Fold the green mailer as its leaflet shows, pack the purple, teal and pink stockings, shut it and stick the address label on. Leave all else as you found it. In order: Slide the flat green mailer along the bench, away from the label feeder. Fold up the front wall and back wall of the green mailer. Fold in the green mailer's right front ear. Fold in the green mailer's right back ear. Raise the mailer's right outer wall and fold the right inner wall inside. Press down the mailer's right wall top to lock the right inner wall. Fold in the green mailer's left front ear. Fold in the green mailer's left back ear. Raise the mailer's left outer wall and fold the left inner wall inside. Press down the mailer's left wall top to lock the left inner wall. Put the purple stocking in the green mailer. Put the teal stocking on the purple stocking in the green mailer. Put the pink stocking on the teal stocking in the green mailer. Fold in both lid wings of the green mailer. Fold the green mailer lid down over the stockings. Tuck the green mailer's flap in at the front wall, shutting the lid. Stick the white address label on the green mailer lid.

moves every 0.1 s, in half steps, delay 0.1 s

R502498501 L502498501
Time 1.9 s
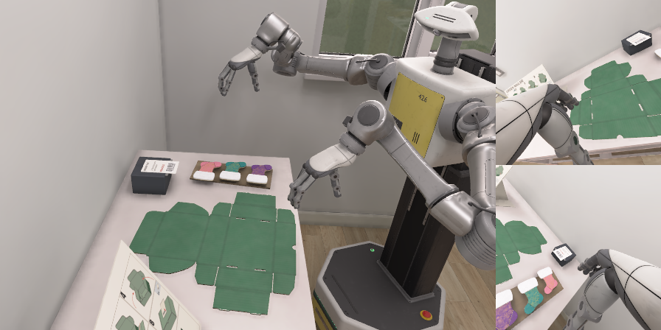C532 R501627568500600500405500468104t509490633i525612635m507613635r489613631e548625648 L551646447500600500595500532103t509510633i525388635m506387635r489387631e633632398

R502494501 L502494501
R502482501e499486497 L502484501e497486501
R502468501e499470497 L503468499e499470502
R504454500e499458497 L504454500e499458502
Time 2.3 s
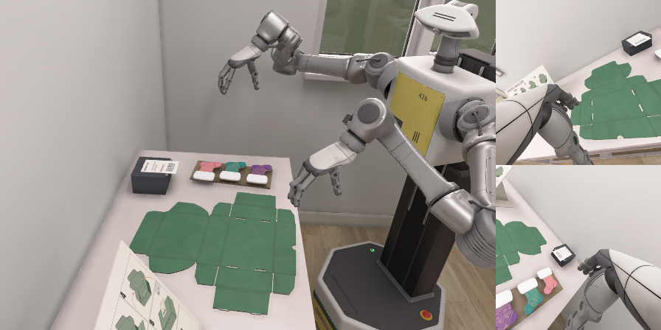C532 R501624568500600500405500468104t509490633i525612635m507613635r489613631e548623648 L551644447500600500595500532103t509510633i525388635m506387635r489387631e633631398

R504446500e497452496 L504446502e496452500
R502446501e495454496 L502446501e493454501
R502458501e497464496 L502456501e495462502
R502462501e499466497 L502462501e497466501
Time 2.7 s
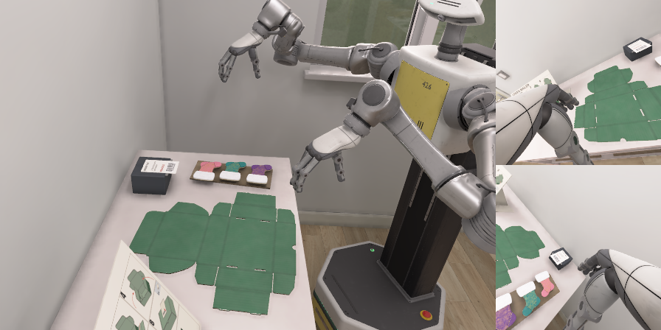C532 R501614568500600500405500468104t509490633i525612635m507613635r489613631e548613648 L551633447500600500595500532103t509510633i525388635m506387635r489387631e632621397

R502464501e499466497 L502464501e499466502
R504456500e499460497 L502458501e499460502
R504452500e497456496 L504454502e497456501
R502458501e499462497 L504458500e497462501
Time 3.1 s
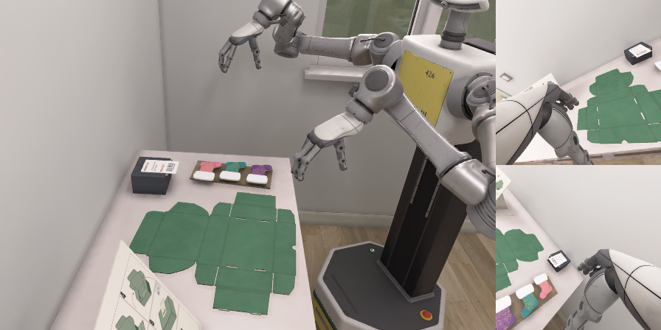C532 R501605568500600500405500468104t509490633i525612635m507613635r489613631e548605648 L551625447500600500595500532103t509510633i525388635m506387635r489387631e632613398

R502462501e499466497 L503462499e499466502
R502466501e501466498 L500466500e499466502
R502478501e502474501 L502476501e501474503
hold
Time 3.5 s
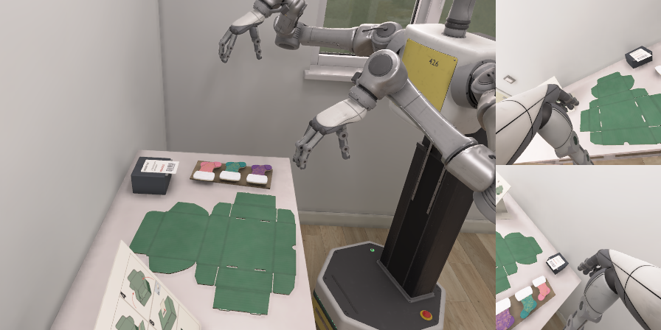C532 R501598568500600500405500468104t509490633i525612635m507613635r489613631e548596648 L551617447500600500595500532103t509510633i525388635m506387635r489387631e632604398

hold
R503498499
hold
hold
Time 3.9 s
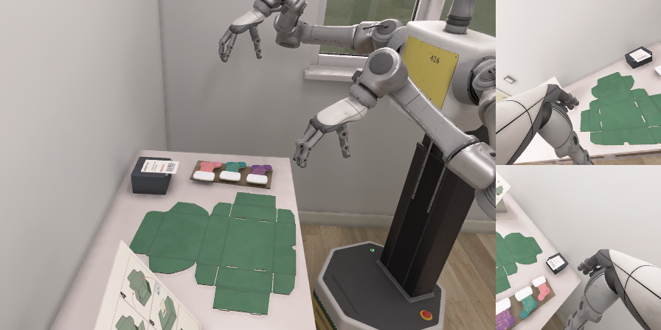C532 R501598568500600500405500468104t509490633i525612635m507613635r489613631e548595648 L551617447500600500595500532103t509510633i525388635m506387635r489387631e633603398

R504496502 B500502499
B500508496
B500517491
B500528485
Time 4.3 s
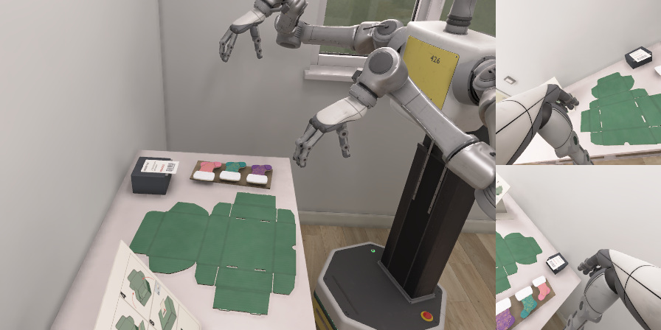C532 R502598568500600500405500469104t509490633i525612635m507613635r489613631e549595647 L550617447500600500595500531103t509510633i525388635m506387635r489387631e633603397

B501539480
B501548475
B501555471
B502560468
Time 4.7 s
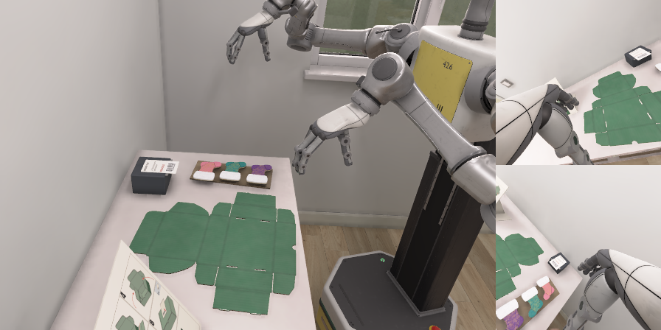C532 R509597562500600500403500475104t509490633i525612635m507613635r489613631e559595639 L549617437500600500597500525103t509510633i525388635m506387635r489387631e629603384

B502564466
B502567464
B502569464
B502568464
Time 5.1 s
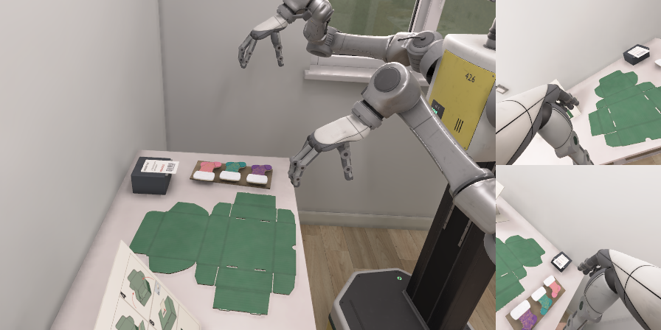C532 R520598550500600500401500487104t509490633i525612635m507613635r489613631e581595619 L546617422500600500599500514103t509510633i525388635m506387635r489387631e617603357

B502565466
B502561468
B502554471
B501547475
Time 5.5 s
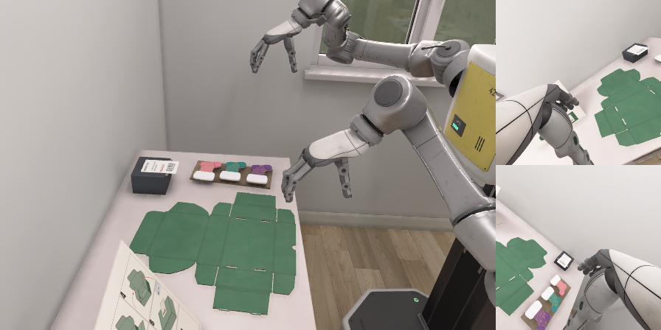C532 R528597538500600500400500496104t509490633i525612635m507613635r489613631e595595602 L541617408500600500600500504103t509510633i525388635m506387635r489387631e606603338

B501538480
B500529484
B500519490
B500508496
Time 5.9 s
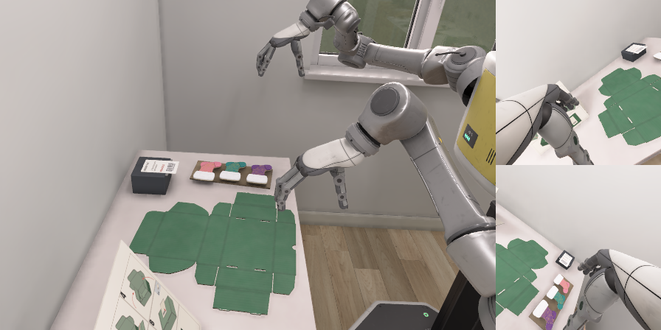C532 R531597533500600500400500501104t509490633i525612635m507613635r489613631e601595594 L538617402500600500600500499103t509510633i525388635m506387635r489387631e600603330

hold
L501498506
hold
hold
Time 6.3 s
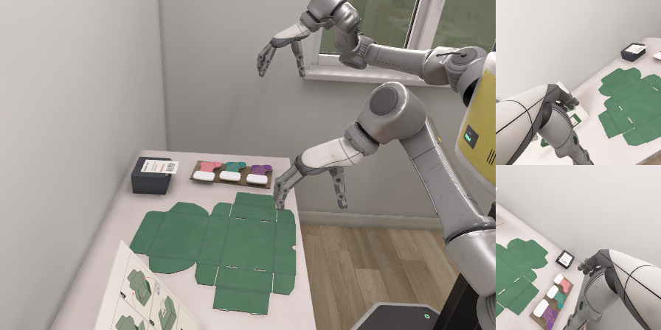C532 R531598533500600500400500501104t509490633i525612635m507613635r489613631e602595593 L538617403500600500600500499103t509510633i525388635m506387635r489387631e599603328

hold
E495501
E483505
E471509
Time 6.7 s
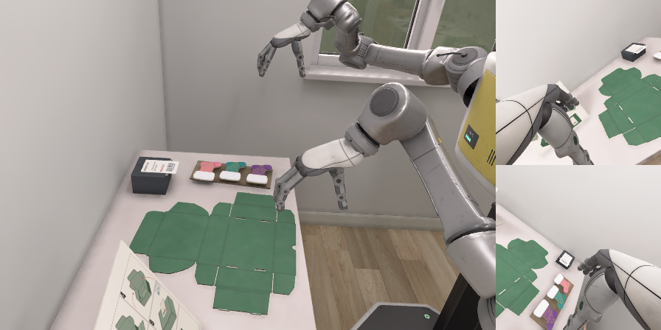C532 R531597533500600500400500501104t509490633i525612635m507613635r489613631e602595593 L538617402500600500600500499103t509510633i525388635m506387635r489387631e599603328

E471509
hold
hold
hold
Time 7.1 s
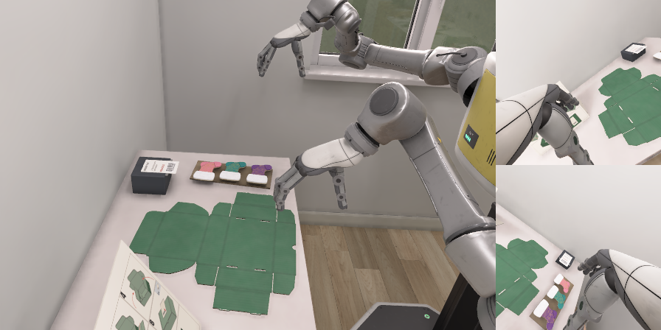C532 R531597533500600500400500501104t509490633i525612635m507613635r489613631e602595593 L538617402500600500600500499103t509510633i525388635m506387635r489387631e599603328

hold
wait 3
L498504500500502500500
L484522502500506498500e494534516
L462554502500512496500e494576532
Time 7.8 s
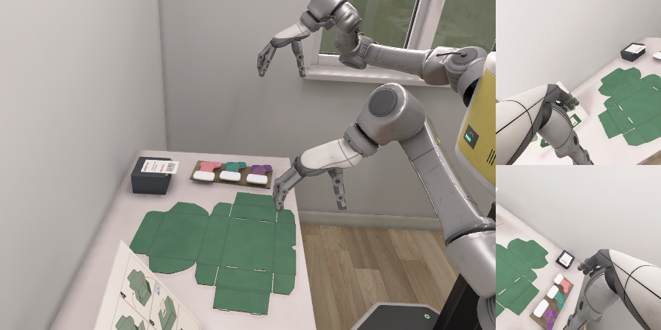C532 R531597533500600500400500501104t509490633i525612635m507613635r489613631e602595593 L537618402500600500600500498103t509510633i525388635m506387635r489387631e599603328

L446586501500518494500e501608546
L448606497500518494500e511618552
L462602492498514494500e515604550
L480570492498510496500e512568534
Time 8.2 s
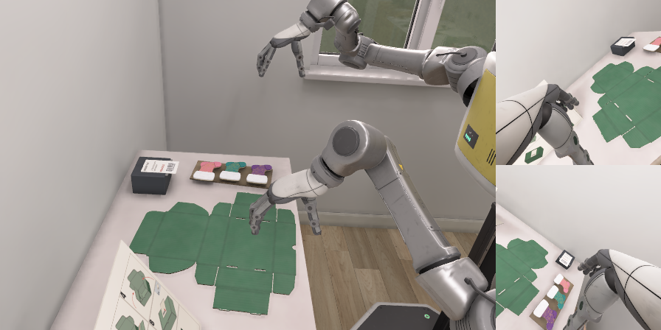C532 R531598533500600500400500501104t509490633i525612635m507613635r489613631e602595593 L527637402506600500599494486103t509510633i525388635m506387635r489387631e600623337

L494530496e506532518
hold
hold
hold
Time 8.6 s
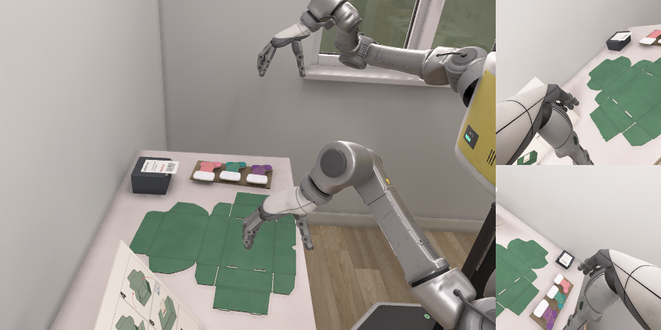C532 R531597533500600500400500501104t509490633i525612635m507613635r489613631e602595593 L525643402507600499598493483103t509510633i525388635m506387635r489387631e602632341

hold
hold
hold
L504496498
hold
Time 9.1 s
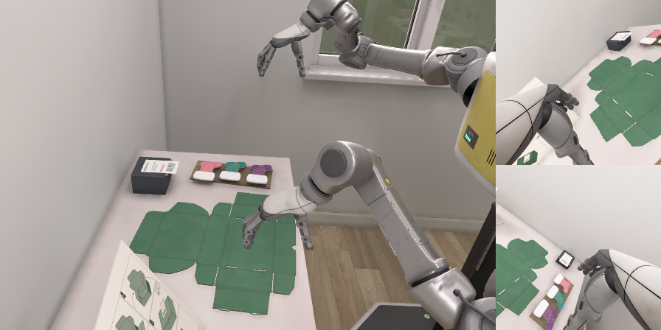C532 R531598533500600500400500501104t509490633i525612635m507613635r489613631e602595593 L525643402507600499598493483103t509510633i525388635m506387635r489387631e602632341

L504498500
hold
hold
R500508496
R494546486500502498500
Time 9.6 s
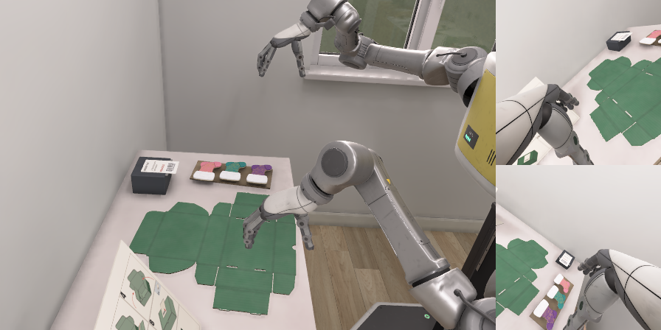C532 R531597533500600500400500501104t509490633i525612635m507613635r489613631e602595593 L525643402507600499598493483103t509510633i525388635m506387635r489387631e602632341

R486606466500504494500e494550484
R487662444500504492500e496572478
R501684432500502492500e500584474
R517666434e504578474
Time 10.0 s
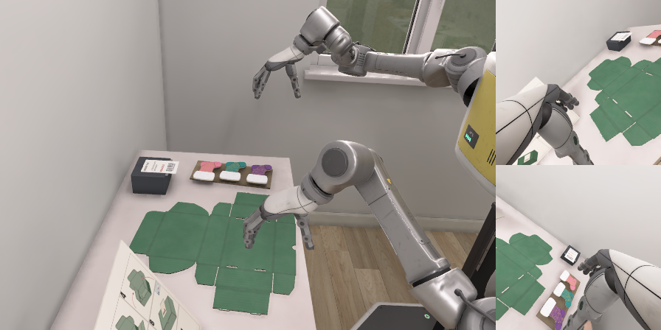C532 R529618526504600500400504503104t509490633i525612635m507613635r489613631e601604590 L525643402507600499598493483103t509510633i525388635m506387635r489387631e602632341

R521610452500500498500e506554482
R516548478
R506510494
hold
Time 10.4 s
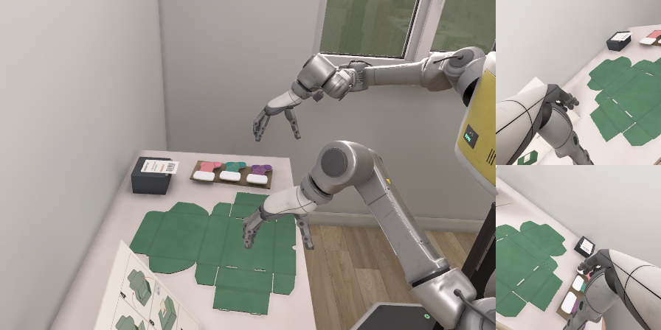C532 R532643516507600500400507504104t509490633i525612635m507613635r489613631e602616586 L525643401507600499598493483103t509510633i525388635m506387635r489387631e602632341

hold
R502498500
hold
R504496500
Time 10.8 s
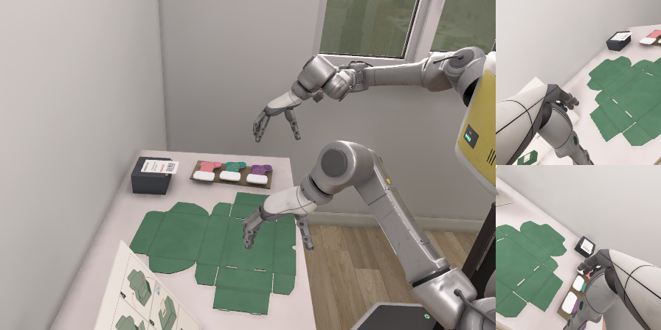C532 R531643516507600500400507504104t509490633i525612635m507613635r489613631e602616586 L525643401507600499598493483103t509510633i525388635m506387635r489387631e602632341

R506496500
hold
hold
hold
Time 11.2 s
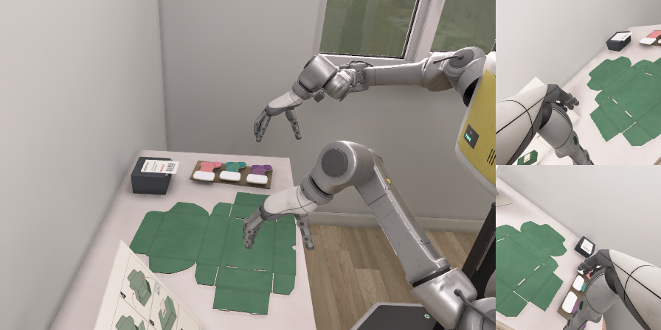C532 R532643516507600500400507504104t509490633i525612635m507613635r489613631e603616586 L525643401507600499598493483103t509510633i525388635m506387635r489387631e602632341

R482540496 L484532506
R462582492 L464566510
R454604489 L456584512
R454604489 L456582514
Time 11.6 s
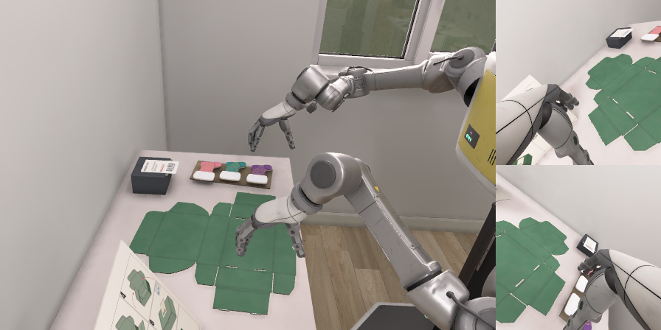C532 R527654515507600500400507504104t509490633i525612635m507613635r489613631e602620584 L520652403507600499598493483103t509510633i525388635m506387635r489387631e602634343

R456602489 L458580514
R458602488498498502500e494542464 L458580514
R456602489 L458582514
R458594490 L456580514
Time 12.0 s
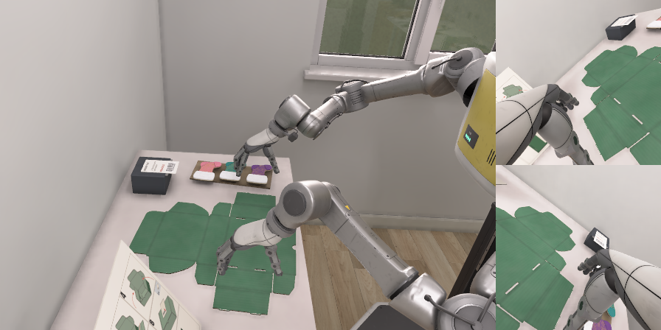C532 R517676513508600500400508503104t509490633i525612635m507613635r489613631e601630577 L511670406508600499598492483103t509510633i525388635m506387635r489387631e601640350

R474560494 L456580514
R494522498 L460574512
L478546508
hold
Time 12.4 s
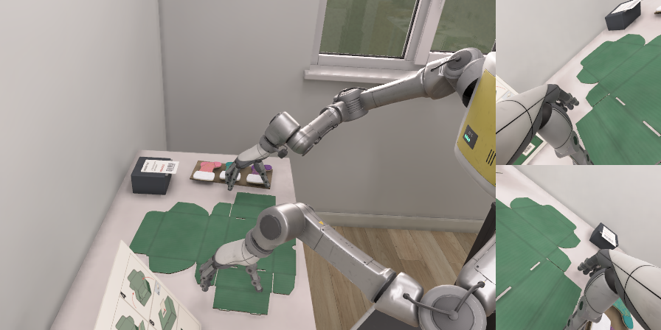C532 R512687512507600500400507503104t509490633i525612635m507613635r489613631e601635571 L502686409508600499598492483103t509510633i525388635m506387635r489387631e598644358

L502500500
hold
hold
hold
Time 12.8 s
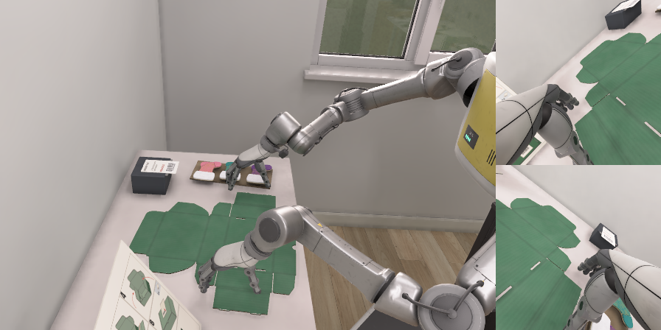C532 R512687512507600499400507503104t509490633i525612635m507613635r489613631e601636571 L501687409507600499598493483103t509510633i525388635m506387635r489387631e598645359

R500498500
hold
R500498498
hold
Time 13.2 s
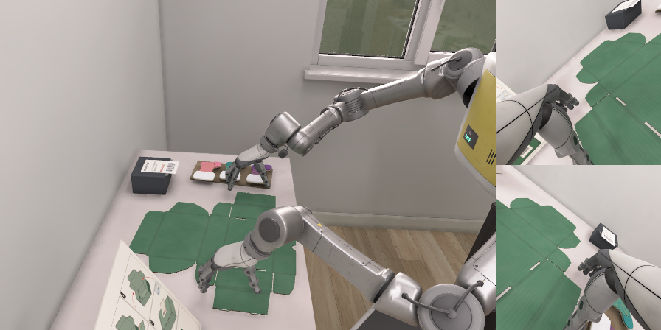C532 R512687512507600499400507503104t509490633i525612635m507613635r489613631e601636571 L501687409507600499598493483103t509510633i525388635m506387635r489387631e598645359

R502498500
hold
R502512500 L502512500
R500538500 L500538500
R500546500 L500546500
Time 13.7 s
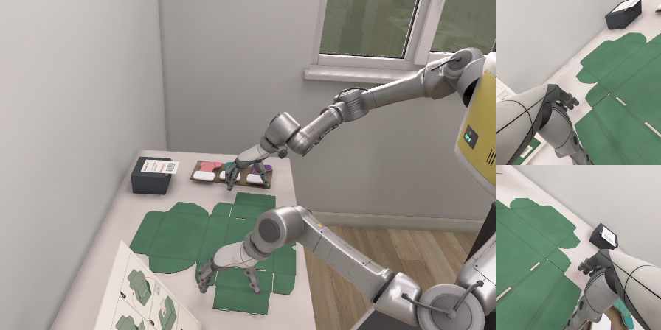C532 R511689512507600499400507503104t509490633i525612635m507613635r489613631e601637570 L501689409507600499598493483103t509510633i525388635m506387635r489387631e599646360

R500532498 L500532500
R502518498 L502518498
R502514500 L504512498
R502510500 L502508500
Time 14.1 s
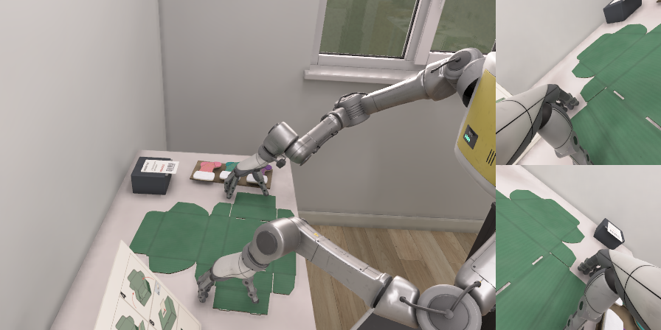C532 R511696511507600499400507503104t509490633i525612635m507613635r489613631e602640568 L501696409507600499598493483103t509510633i525388635m506387635r489387631e600648362

hold
L502506500
hold
hold
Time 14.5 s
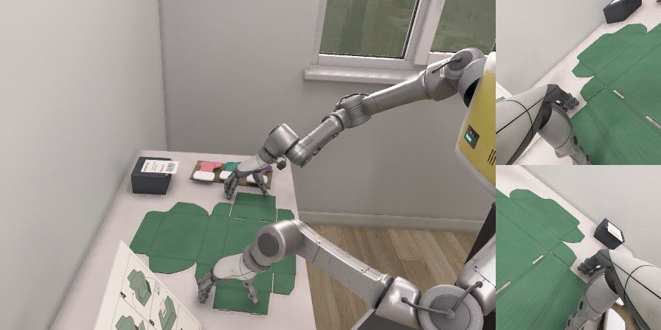C532 R511696512506600500400506503104t509490633i525612635m507612635r489613631e602640568 L501696409506600499598494483103t509510633i525388635m506387635r489387631e600648362

R514502490 L516502508
R530500482 L534500514
R550498483500498498500m500499501e514502512 L560498509500496498500e530514482
R564498493500496498500m500498501 L580498501500494498500m501503501
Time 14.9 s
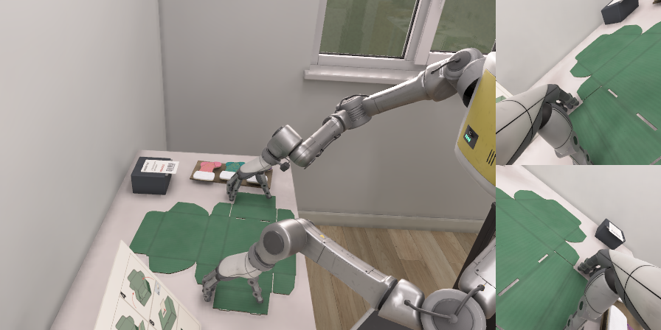C532 R515696509506600500400506503104t509490633i525612635m506615635r489613631e603641568 L505696411506600499598494483103t509510633i525387635m506385635r489387631e602650361

R568498499500494498500m500497501 L588498497500494496500
R566500499500494498500 L588500499500494496500
R562500499500494496500 L584500499500494498500
R562500499500494496500 L584500497500494498500
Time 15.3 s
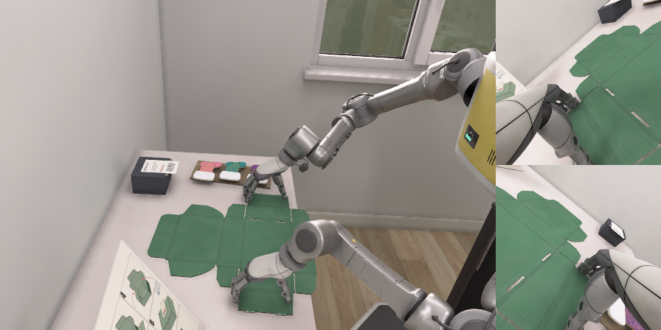C532 R530696509506600500400506498104t509490633i525613635m506613636r489613631e612643576 L525696410506600499599494489103t509510633i525387635m507387635r489387631e617656354

R562500499500492498500 L584500497500494498500i500502501
R560500499m501498500 L582500499
R542500500500496498500e516498516 L556500499500498498500
R522502500i500498501 L528502500m499502500
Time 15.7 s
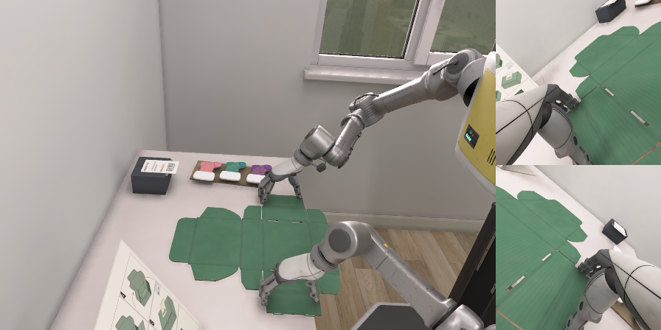C532 R540696509506600500400506495104t509490633i525613635m506613635r489613631e618644579 L539696410506600500599494492103t509510633i525389635m507387635r489387631e626659351

R512502500 L512502498i500499499
R508498500i500499500m500499500 L508498498i500498499
R502480504 L502480494i500497499e484488492
R492462508i500501500 L494462490m500503501
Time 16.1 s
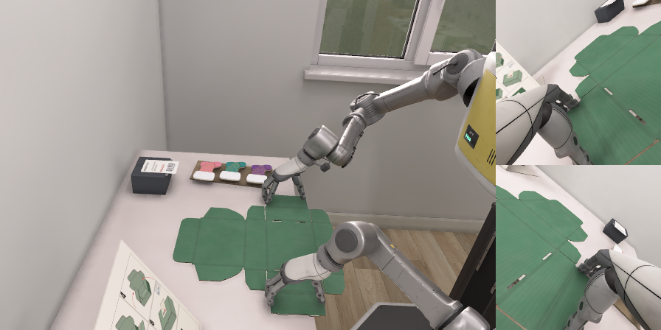C532 R542696509507600501400507494104t509490633i525610636m507613635r489613631e619643581 L541696410506600500599494492103t509510633i525391636m506387635r489387631e629660350

R492468506i500504499 L492468494m500501500
R496486502m500501500 Li500498499m500499500
hold
L502498500
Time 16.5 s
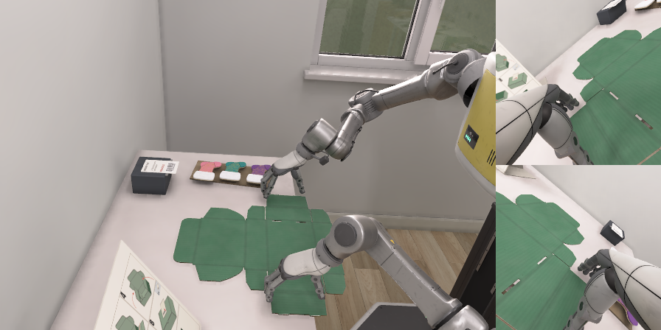C532 R541691510507600501400507494104t509490633i525612635m507612635r489613631e617640582 L540691409507600500599493492103t509510633i524390636m506388635r489387631e626658348

R504496498500500502500t501504501i500499500m500498500r500498500 L500498500502502500500
R510490492498500510500t501507501i500495501m500495500r500495500 L486496508508512500500
R518482486498500518500t501509500i500492500m500491500r500492500 L472494518518522500500
R524478482498500522500t502510500i500491500m500490500r500490500 L466492524522526500500
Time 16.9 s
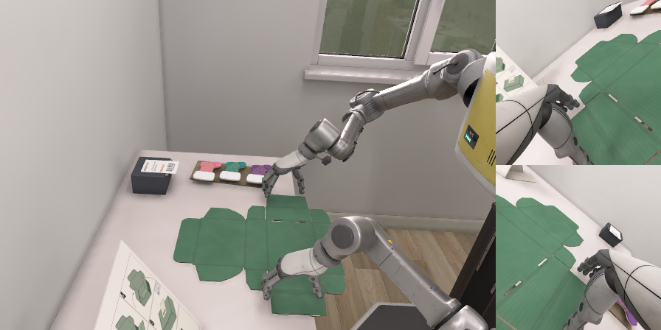C532 R542689509502600500400502494097t510496634i525608636m507609635r489609631e619641582 L538690410507600503599494486103t509510633i524392636m506388635r489387631e625657348

R524478480498500522500t502510500i500491500m500489500r500490500 L466492524524528502500
R524482480500500522500t502510500i500491500m500490500r500490500 L466492524524528502500
R526482480500500522500t502510500i500490500m500490500r500490500 L466492522526528502500
R530486478498500520500t502510500i500490500m500490500r500489500e526522492 L464492522526528502500
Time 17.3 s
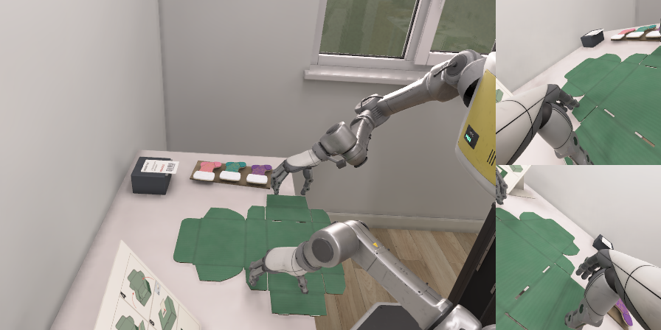C532 R546685505486599499401486494071t512508634i525595636m507595635r489596631e625646582 L530689416509598518594498465103t509510633i524392636m506388635r489387631e621653346

R532490476498502520500t502510500i500489500m500489500r500489500e526524490 L466492522524526502500
R536492472498502522500t502510500i500489500m500489500r500489500 L466492524524526502500
R544498468500500522500t501509500i500489500m500489500r500489500 L464494522524528502500
R548502463500500522500t501509500i500489500m500489500r500489500 L464494522524528502500
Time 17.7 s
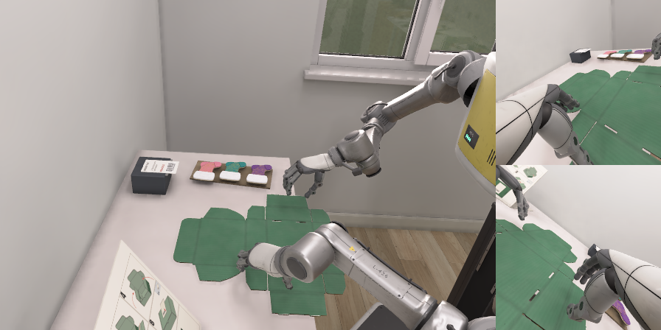C532 R552683499470596499405470495044t514521634i525581636m507581635r489582631e631652580 L523688422514593533584506447103t509510633i524392636m506388635r489387631e613648346

R552506463498502522500t501508500i500494500m500495500r500495500 L464492524524526502500
R554508461498502522500t500502500i500495500m500495500r500495500e542538470 L464492526524526502500
R554510459498502520500t500502500e540534470 L466492524522526502500
R552510459500502520500t500502499i500496499m500498499e540532468 L480494516514516502500
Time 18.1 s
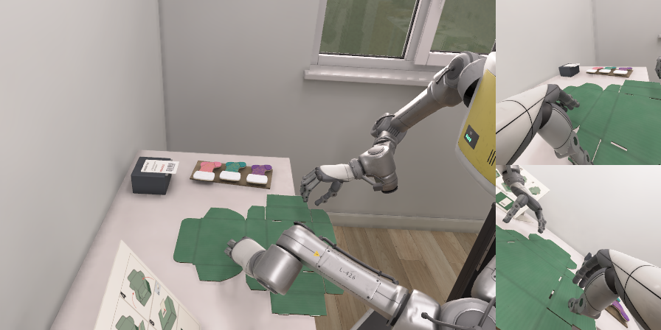C532 R562683491455589499411455496028t515528634i525572636m507572635r489573631e641660574 L515687428521587545572517433103t509510633i524392636m506388635r489387631e603644351

R554510461500502520500t501512497i500492498m500496499e542532468 L494496506
R556510461498502520500t500501500i501500500m500499500e540528470
R556510459498502522500t500502500i500499500m500499500e536526470
R552510461500502522500t499495502i500504501m500501501 L502498500500500500500
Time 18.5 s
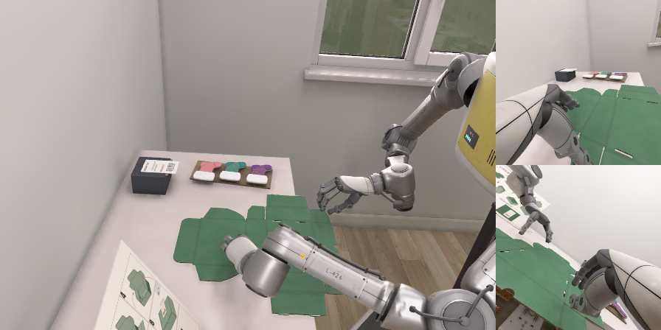C532 R573685483442582499418442498019t516534633i525568635m507569635r489571631e650667567 L513686429523585548568521430103t509510633i524392636m506388635r489387631e599643355

R550510461500502520500
R550512461498502520500
R550514459498502520500 L502498500
R544516459500500520500e512516464
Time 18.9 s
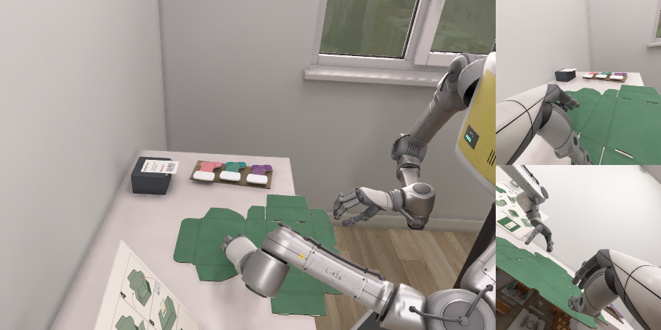C532 R583687474430571500429430500024t515530634i525571635m507570636r489571631e658672560 L513686429523585548568521430103t509510633i524392636m506388635r489387631e599643356

R534518458500500522500e502514464
R522524458500500522500e496514458
R515528456498500520500e493516454
R509530454498500520500e487516452
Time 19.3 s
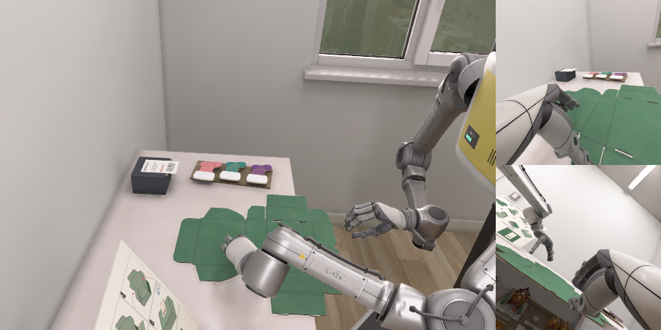C532 R589691465419559501441419500024t515530634i525571635m507570636r489571631e660676551 L513686429523585548568521430103t509510633i524392636m506388635r489387631e599643356

R505532454500500520500e483514448
R501532454500500520500
R500532458500500520500
R500520474
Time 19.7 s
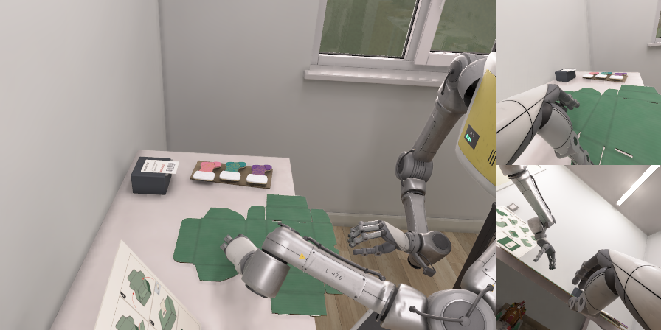C532 R589699454410543501457410501024t515530634i525571635m507570636r489571631e656679537 L513686429523585548568521430103t509510633i524392636m506388635r489387631e599643356

hold
hold
hold
hold
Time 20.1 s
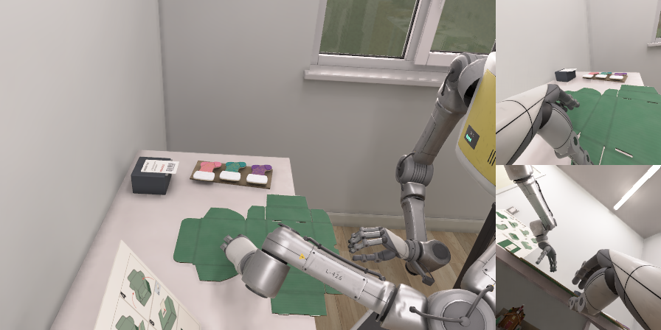C532 R589699452410543501457410500024t515530634i525571635m507570636r489571631e656680535 L513686429523585548568521430103t509510633i524392636m506388635r489387631e599643356

hold
L502498502
R502498502500500502500
hold
hold
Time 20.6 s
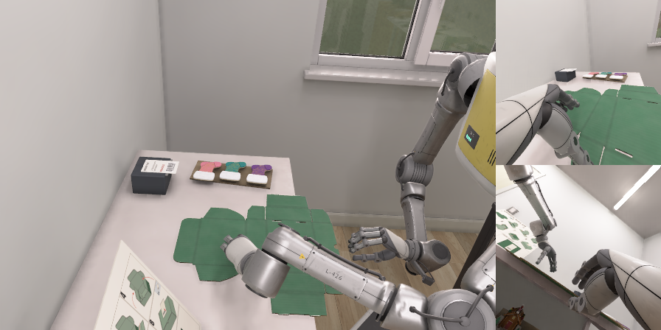C532 R589699453409542501458409500024t515530634i525571635m507570636r489571631e656680535 L513686429523585548568521430103t509510633i524392636m506388635r489387631e599643356

R500500500 L502498502
R498500496 L498500504
R480500474 L478512514
R459500454 L458524522
R452500463 L466528518
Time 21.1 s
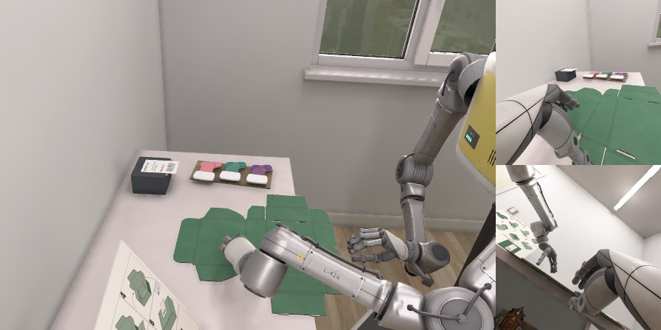C532 R586700449409542501458409500024t515530634i525571635m507570636r489571631e653680530 L510688431523585548568521430103t509510633i524392636m506388635r489387631e595642361

R454500481 L488524508
R460498492 L502518502
R464498498 L506516500
R478498502 L504512500
